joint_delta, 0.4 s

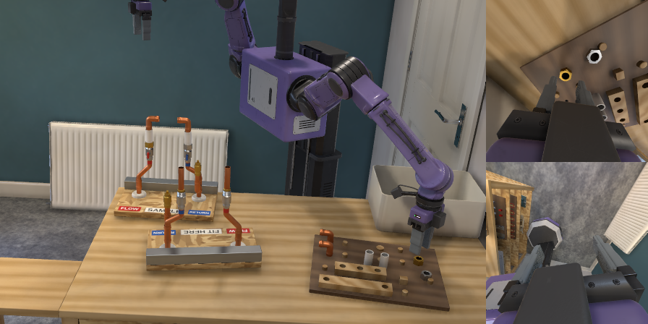R joints 163 -16 -48 88 60 -113 -7, 420 -408 423, 0 0 -100, 0 -100 0, 94. L joints 151 49 -91 88 55 -59 5, 39 733 68, 0 -1 -100, 96 29 0, 38. Torso joints 691. Base. Camera 1100 1671 878, -44 -80 -41, -89 46 4

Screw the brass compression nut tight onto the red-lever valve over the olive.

R500499500501500501500500 L501507498496501506494500 B500500500
